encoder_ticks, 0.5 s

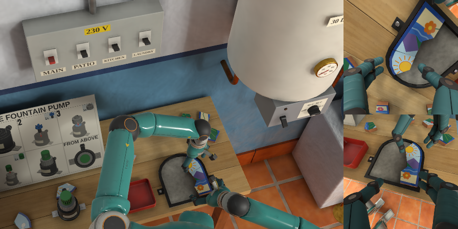R joints 46 42 -60 132 -152 71 -50, 374 -4 71, 46 48 -75, 74 -67 3, 75, tips 0 -46 145, 12 45 147, -12 46 147. L joints 98 33 -101 80 -81 63 -143, 495 52 48, 2 -1 -100, -89 45 -2, 74, tips 0 46 146, 12 -45 147, -12 -45 147. Torso joints 485. Base. Camera -474 58 1811, 55 6 -84, 21 -97 7
2573,2529,1368,3545,322,2852,1478,75,0,-46,145,12,45,147,-12,46,147,3158,2422,895,2959,1129,2764,427,74,0,46,146,12,-45,147,-12,-45,147,485,0,0,2048

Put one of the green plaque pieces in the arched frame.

2572,2531,1368,3544,323,2850,1478,75,0,-46,145,12,45,147,-12,46,147,3166,2426,901,2963,1136,2775,424,80,0,49,145,12,-48,146,-12,-48,147,485,1,-1,2051
